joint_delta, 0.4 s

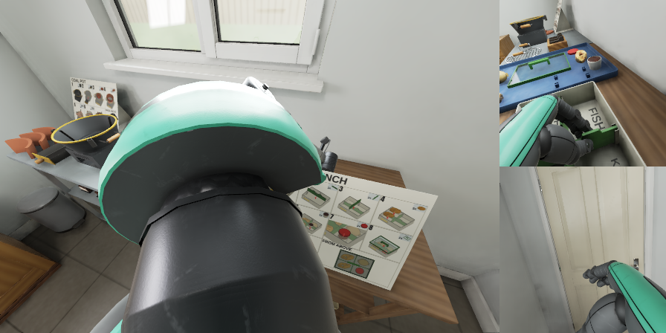R joints -11 124 37 137 53 -59 143, 472 -161 1376, 67 44 -60, 69 -65 30, 96, tips 15 -12 123, 21 106 124, 4 106 125, -13 107 122, -28 104 102. L joints 71 75 -109 92 -125 93 8, 304 579 910, 16 42 -89, 86 -50 -8, 0, tips 15 -39 125, 24 -54 126, 6 -54 126, -9 -41 59, -21 -41 54. Torso joints 396. Base. Head 79 44. Camera 21 81 1459, 13 71 -70, 98 -19 -1

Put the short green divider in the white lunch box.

R500501500500500500500500 L498498500497500497500504t500503500i500497500m500497500r500500500l500500500 B500500500
